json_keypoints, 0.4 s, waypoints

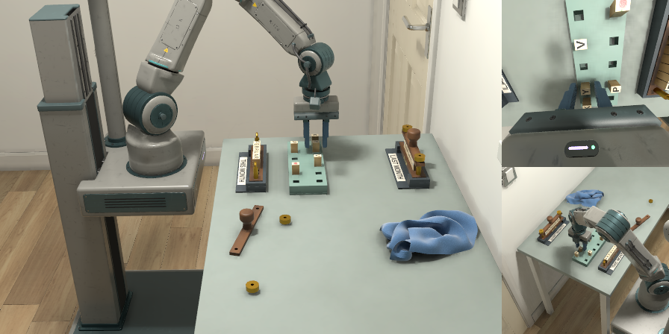R 489 -44 833, 0 0 -100, -100 -1 0, 34. Camera 405 -1619 1594, -5 88 -47, 100 3 -4
{"arm": {"points": [489.0, -44.2, 953.4, 516.0, -44.1, 833.4, 462.1, -44.4, 833.4]}}

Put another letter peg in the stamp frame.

{"arm": {"points": [488.9, -44.1, 948.5, 516.1, -44.0, 828.5, 462.2, -44.2, 828.4]}}
